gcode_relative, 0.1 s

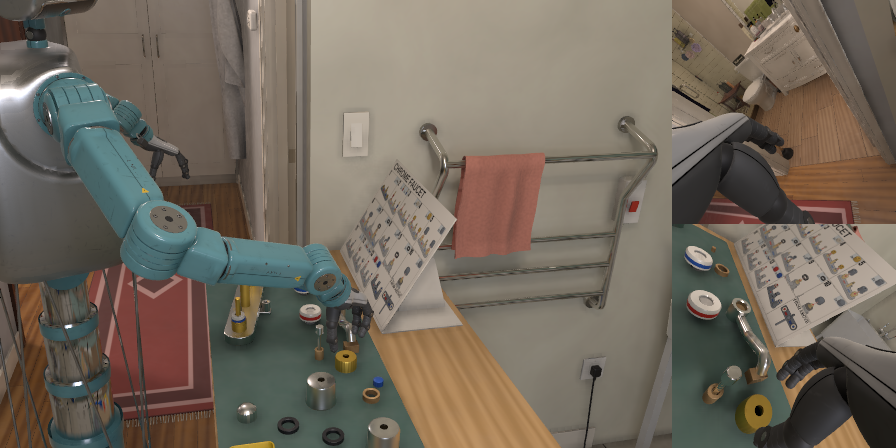R 418 -501 77, 0 0 -100, 96 27 0, 59, tips 15 10 124, 24 83 125, 7 84 125. L 371 336 162, 0 0 -100, -98 -20 0, 96, tips 15 12 123, 21 -106 124, 4 -106 125. Base. Camera -210 -1383 780, 52 76 -39, 83 -55 2

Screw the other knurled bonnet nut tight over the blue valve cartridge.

T1 G91 G1 X-0.5 Y0.2 Z-10.0 A0.0 B0.0 C0.0 S58.9
